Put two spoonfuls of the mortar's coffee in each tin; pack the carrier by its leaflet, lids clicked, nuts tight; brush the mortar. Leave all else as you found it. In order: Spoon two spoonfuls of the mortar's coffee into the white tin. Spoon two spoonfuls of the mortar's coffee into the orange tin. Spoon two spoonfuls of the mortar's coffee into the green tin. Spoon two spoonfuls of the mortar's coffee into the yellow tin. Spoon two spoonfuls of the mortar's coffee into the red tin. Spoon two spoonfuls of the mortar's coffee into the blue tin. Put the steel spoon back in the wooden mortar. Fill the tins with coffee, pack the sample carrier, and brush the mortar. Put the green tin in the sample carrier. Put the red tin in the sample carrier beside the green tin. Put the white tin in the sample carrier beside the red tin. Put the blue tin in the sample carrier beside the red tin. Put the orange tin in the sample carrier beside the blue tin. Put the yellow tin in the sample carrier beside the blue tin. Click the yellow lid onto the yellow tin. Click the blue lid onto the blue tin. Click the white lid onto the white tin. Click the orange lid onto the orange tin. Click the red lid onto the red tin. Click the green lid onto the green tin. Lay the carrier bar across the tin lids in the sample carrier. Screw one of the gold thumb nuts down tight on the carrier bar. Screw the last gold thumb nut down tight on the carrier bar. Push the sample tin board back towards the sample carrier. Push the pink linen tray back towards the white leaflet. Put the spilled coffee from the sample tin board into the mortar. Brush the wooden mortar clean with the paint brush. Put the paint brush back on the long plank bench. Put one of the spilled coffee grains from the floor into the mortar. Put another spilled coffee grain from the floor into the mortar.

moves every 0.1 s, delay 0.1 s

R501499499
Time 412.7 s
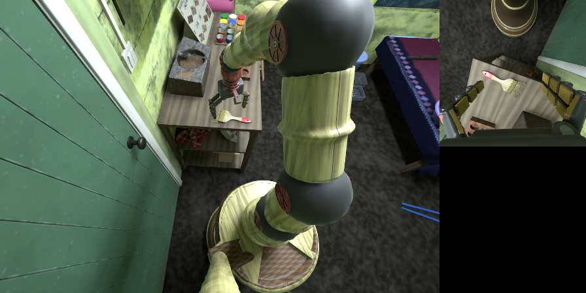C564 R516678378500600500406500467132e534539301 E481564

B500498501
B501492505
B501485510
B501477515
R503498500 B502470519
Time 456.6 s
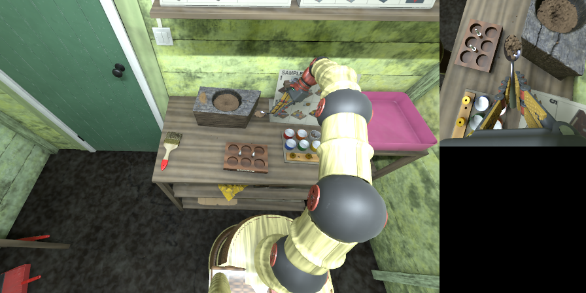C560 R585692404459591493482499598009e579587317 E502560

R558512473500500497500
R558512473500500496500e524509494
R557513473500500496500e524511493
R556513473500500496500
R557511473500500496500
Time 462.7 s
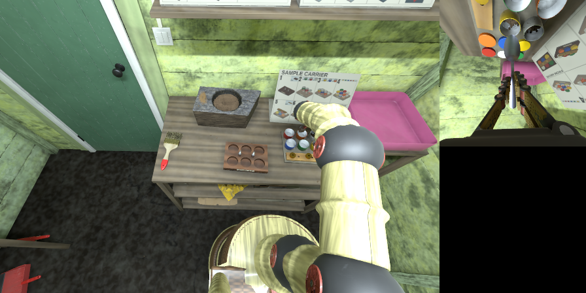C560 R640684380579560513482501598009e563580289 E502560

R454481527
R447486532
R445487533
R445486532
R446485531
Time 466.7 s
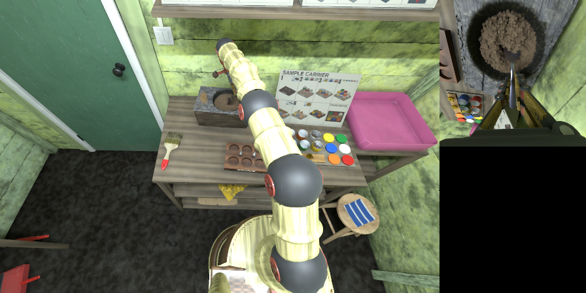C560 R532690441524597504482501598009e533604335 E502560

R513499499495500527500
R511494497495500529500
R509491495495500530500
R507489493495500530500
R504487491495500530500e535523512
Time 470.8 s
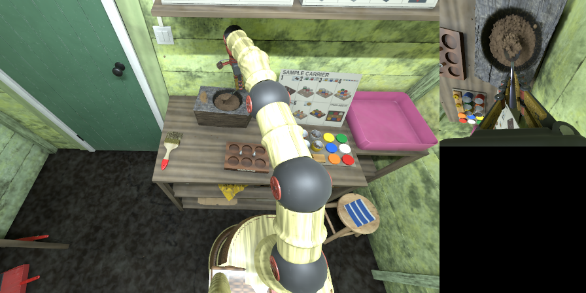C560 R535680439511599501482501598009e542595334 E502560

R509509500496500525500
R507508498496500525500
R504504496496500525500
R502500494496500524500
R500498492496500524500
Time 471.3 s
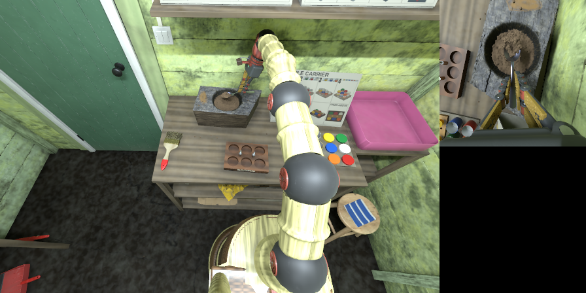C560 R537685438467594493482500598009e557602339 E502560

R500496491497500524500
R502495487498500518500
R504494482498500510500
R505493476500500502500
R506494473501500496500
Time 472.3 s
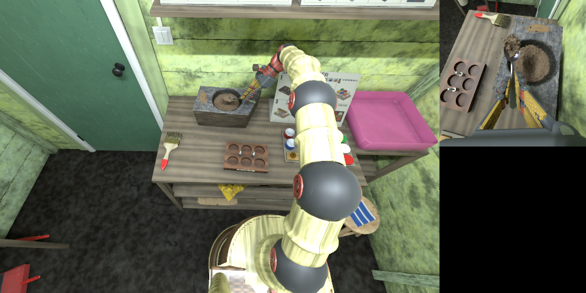C560 R539683423447584491482499598009e563592330 E502560

R500498499500500500500
hold
Re500511502
R504498497
R508498497501500498500
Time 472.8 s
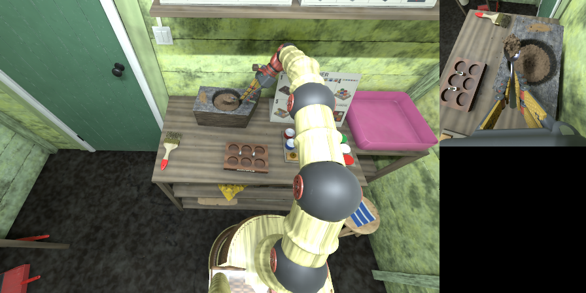C560 R539683423447584490482500598009e563593329 E502560

R514497495501500497500
R520496492501500495500
R520497491501500495500
R516497492501500496500
R510498495
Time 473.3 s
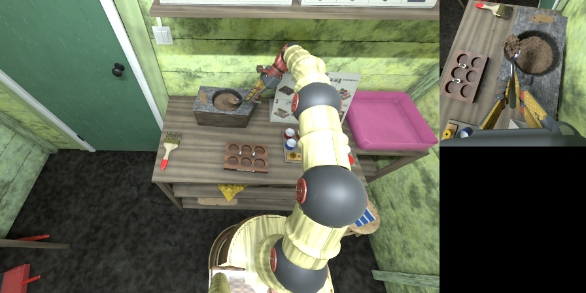C560 R548682420453588492482499598009e565589325 E502560

R505498498500500499500
hold
R500498499
hold
hold
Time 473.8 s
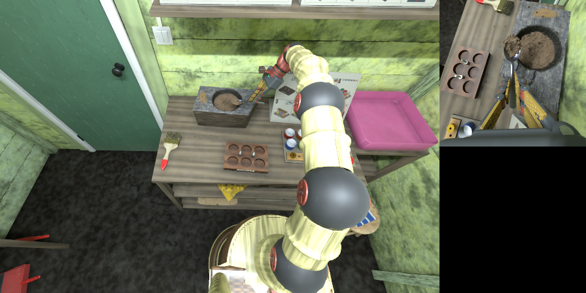C560 R550682419454589492482499598009e565589325 E502560

hold
R500499500
hold
hold
hold
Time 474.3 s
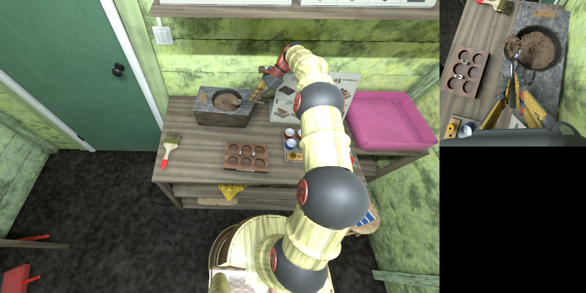C560 R549683420454588492482500598009e565589325 E502560

hold
R507499498
R516501497500500499500
R530503495
R542504494501500498500
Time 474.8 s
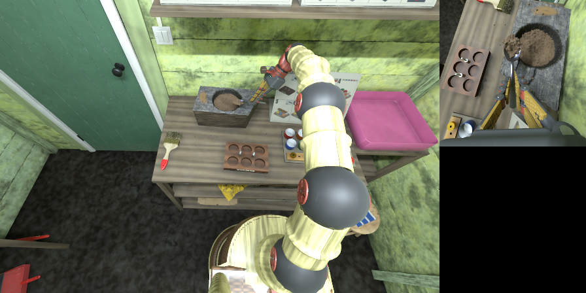C560 R554683419455589492482500598009e568590325 E502560

R554506493501500497500
R561508492500500497500
R563510491500500497500
R562512492501500496500
R561513492501500496500
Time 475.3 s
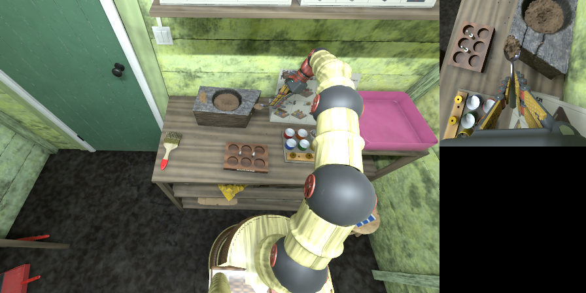C560 R585688416459591493482499598009e581593325 E502560

R560516491500500496500
R560519492500500496500
R559521493501500497500
R558522492501500497500
R557522492501500496500
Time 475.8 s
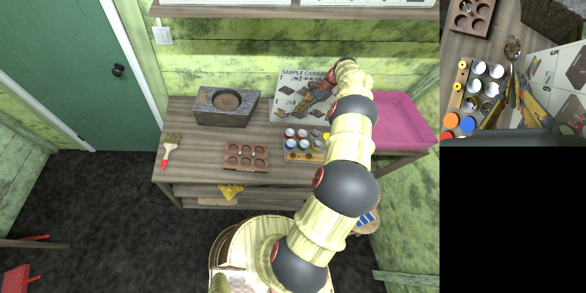C560 R618699412463593493482500598009e597605327 E502560

R551520493501500496500
R542517494501500497500
R528511496501500497500
R516506497
R506501498
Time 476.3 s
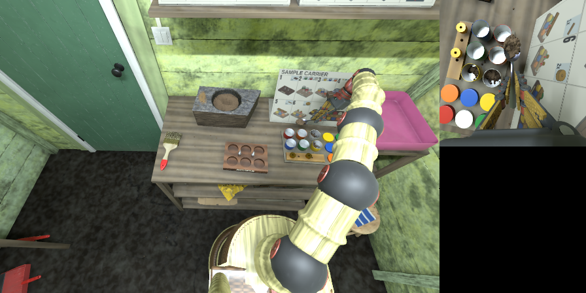C560 R640709409468594494482500598009e606615327 E502560

hold
hold
hold
hold
hold
R498498499
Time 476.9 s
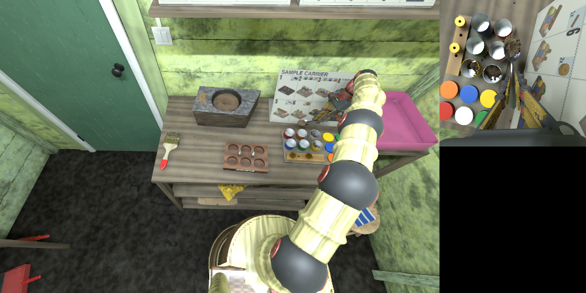C560 R642709409468595495482500598009e607616327 E502560

R497498499
hold
hold
hold
R501498492500500498500
R503498486501500496500
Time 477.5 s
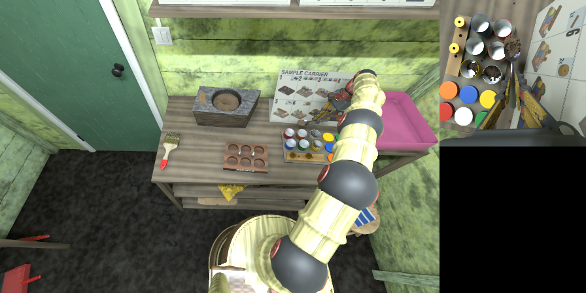C560 R641710408469595494482500598009e606614327 E502560

R505497480501500494500
R506497477501500493500
R504497480502500490500
R501496486502500487500
R496495492502500485500
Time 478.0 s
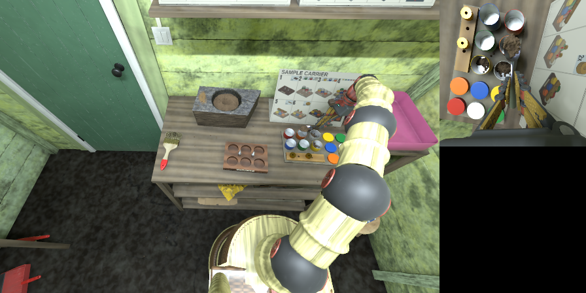C560 R644710399483598498482499598009e600600319 E502560

R493494497502500483500
R492492498502500482500
R491489498503500482500
R491488497503500482500
R490487497503500482500
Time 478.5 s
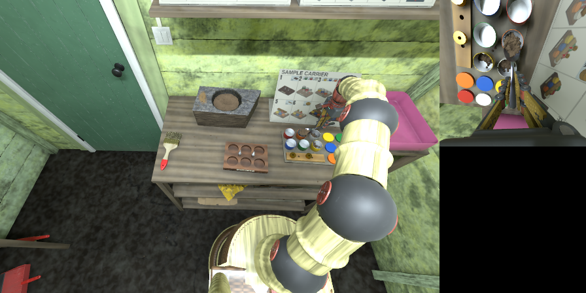C560 R642707398511599502482500598009e589590313 E502560

R489488498502500482500
R488488498502500483500
R488488498503500483500
R488487497503500483500
R488488497502500484500
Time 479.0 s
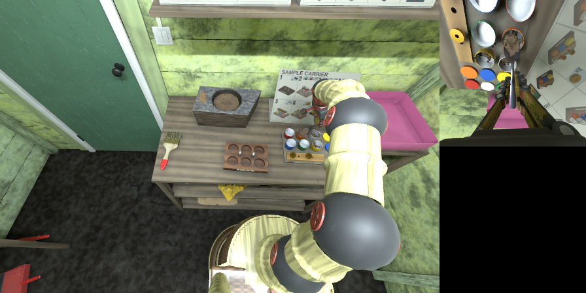C560 R636701397546589508482501598009e573584306 E502560

R488488498503500484500
R489489498503501485500
R490488497502501486500
R491487497502500488500
R492488497502500490500
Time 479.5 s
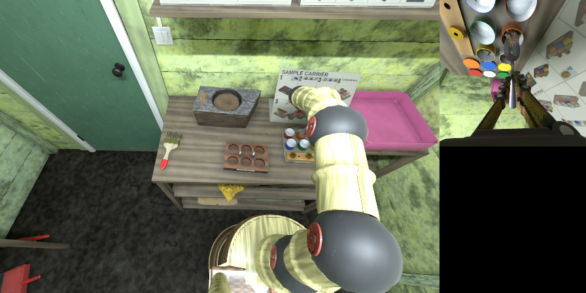C560 R631695396568572511482501598009e564586302 E502560

R493489497501500491500
R494491498501500492500
R497494499501500495500
hold
hold
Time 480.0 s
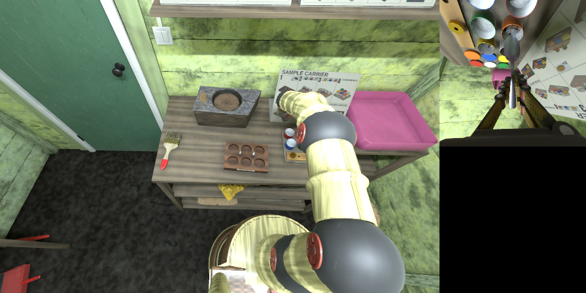C560 R628691396577562513482501598009e561587301 E502560

hold
hold
hold
R501498499
R502499499
hold
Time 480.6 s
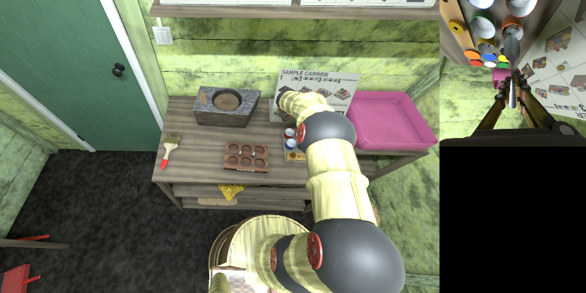C560 R628691396577562513482501598009e561587302 E502560

hold
hold
R500489498
R498480499
R487471503
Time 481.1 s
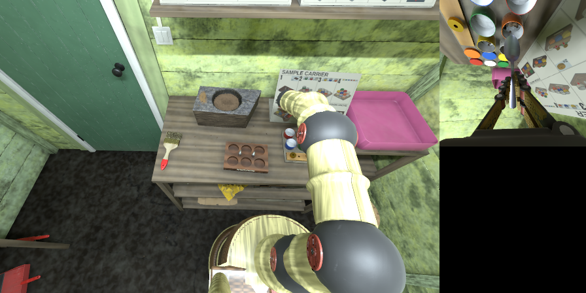C560 R628687396577562514482501598009e561585300 E502560

R473469508
R459469516
R448473520
R444476522
R444477522501500500500
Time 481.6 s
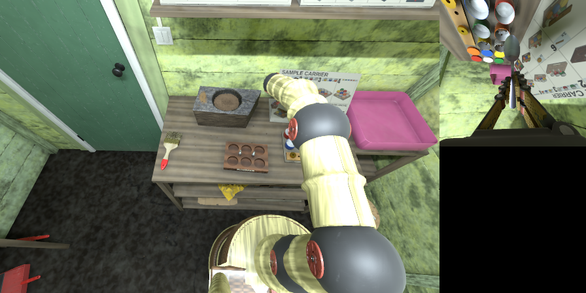C560 R609674404577562513482501598009e554581301 E502560

R444478521
R444481521500500500500
R444485522
R444490523500500499500
R443494523
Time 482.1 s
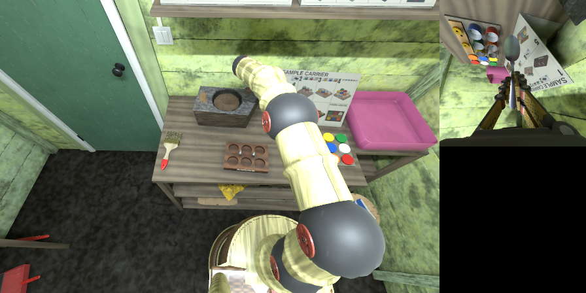C560 R575664418578562513483501599009e539583311 E502560

R443497522
R443500522
R443502522
R444504522
R448505520
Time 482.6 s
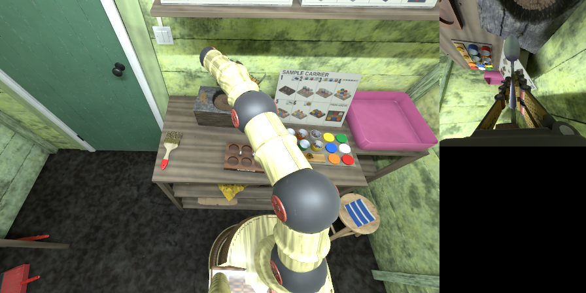C560 R543664430578561513483501599009e523596324 E502560

R463509514501499498500
R481514506502499497500
R493516500502500497500
R496513498501500497500
R494511497
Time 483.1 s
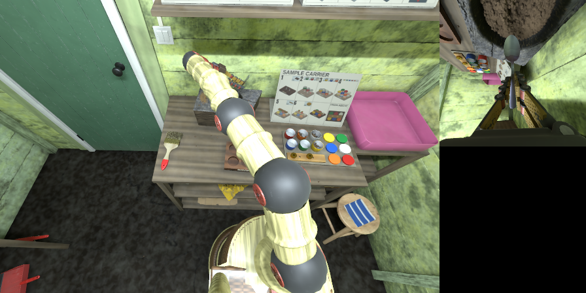C560 R532671434581558514483500599009e516606329 E502560

R491507497
R491505496
R493504496500500502500
R502508498498500511500
R511510500496500521500
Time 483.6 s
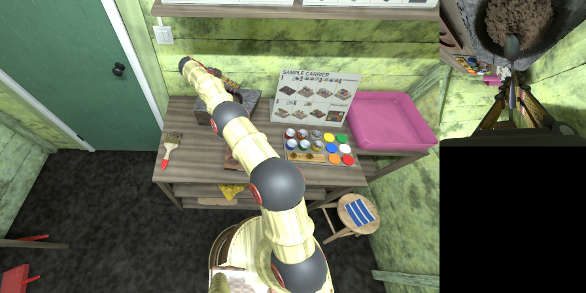C560 R528677434578562513483501599009e515608330 E502560

R517511501495500528500
R516512501496500529500
R510512500496500525500
R503510500497500520500
R495505499498500512500
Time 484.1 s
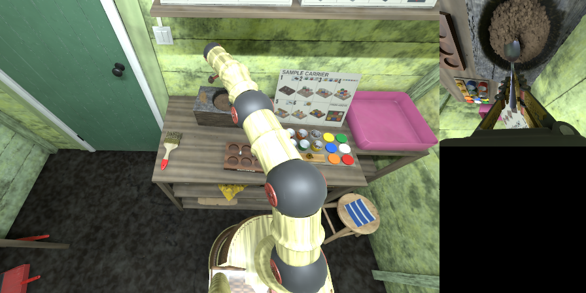C560 R533685435543590507483500598009e529599330 E502560

R491501497499500505500
R495502497499500508500
R502507498498500516500
R509508500496500522500
R512506501496500524500
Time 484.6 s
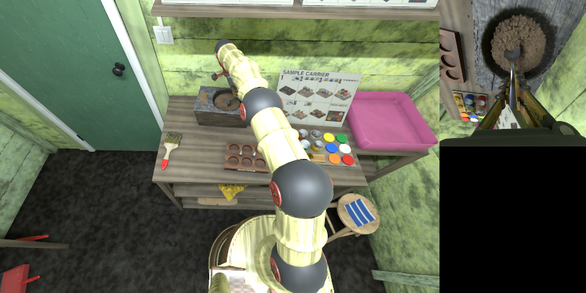C560 R531688434525597504483500598009e533597330 E502560

R511502503496500526500
R510498505495500528500
R509494505495500529500
R508493504495500530500
R505488500495500530500
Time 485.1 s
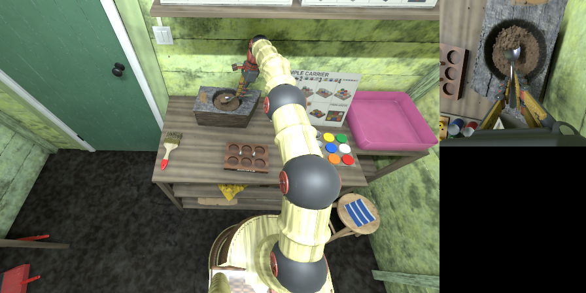C560 R535689437470595494482500598009e553602337 E502560

R504486495495500529500
R504485491497500524500
R505487486497500517500
R506490478499500506500
R507494473501500496500
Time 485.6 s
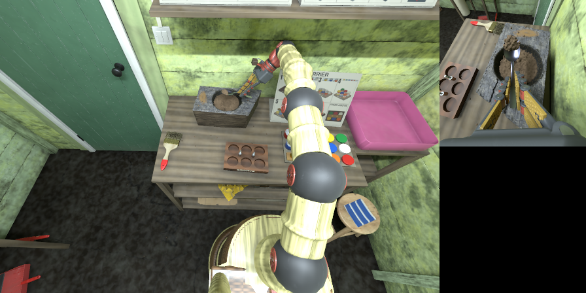C560 R537683431439579490483500598009e564603336 E502560

R506495473501500492500
R505496478500500493500
R503499488500499496500
R502500497500499498500
R501499500
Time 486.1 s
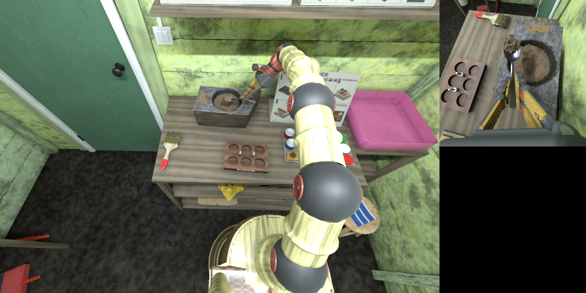C560 R539683423447584491482500598009e563593330 E502560

hold
hold
hold
R501497498
R501497498
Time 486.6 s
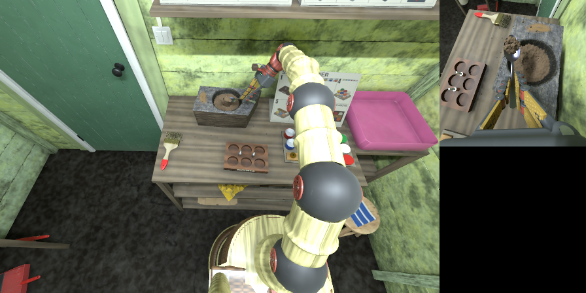C560 R539682423447584491482500598009e563593329 E502560

hold
hold
R506498497500500499500
R512497495500500498500
R517497493501500496500
R520497491501500495500
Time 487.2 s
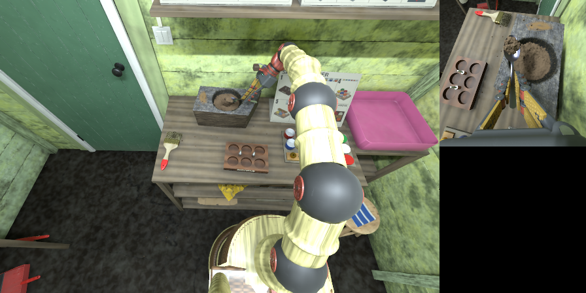C560 R541682422449585491482500598009e563592328 E502560

R518497492501500496500
R514497494500500497500
R508499497500500498500
Re499514501
hold
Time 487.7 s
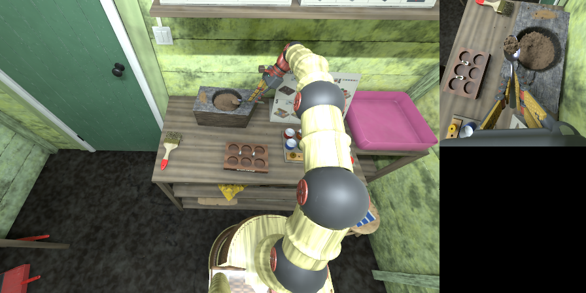C560 R549682420454589492483500598009e565588325 E502560

Re499511502
hold
R500498498
hold
hold
hold
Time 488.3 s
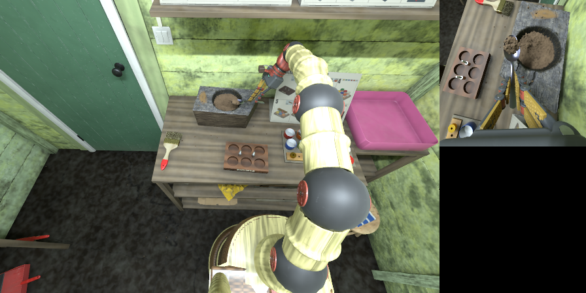C560 R549682420454589492482500598009e565590325 E502560

R500499499
hold
hold
hold
R506499496
R514502492500500499500
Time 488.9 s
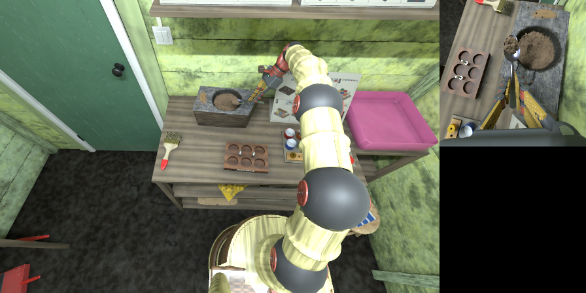C560 R550682419454589492482500598009e565590324 E502560

R526505485
R537508479500500498500
R548511475501500497500
R553513472501500497500
R555514470500500497500
